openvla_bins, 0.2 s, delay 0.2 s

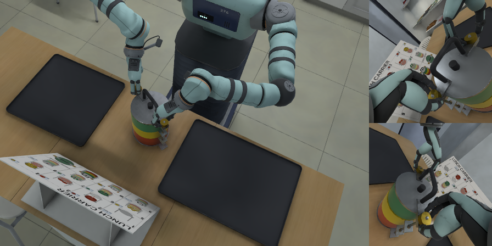R -162 -124 1140, -8 49 87, -8 86 -50, 25, tips 13 21 104, 21 60 106, 5 57 105. L -64 -6 1082, -7 49 87, 93 -28 24, 21, tips 18 -25 104, 20 -58 105, 5 -59 105. Base. Camera 1125, 8 -49 -87

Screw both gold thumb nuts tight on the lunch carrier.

128 128 128 128 129 128 56 128 130 128 128 127 128 128 128 128 128 128 128 131 107 92 16 127 122 126 128 132 126 128 131 127 128 128 128
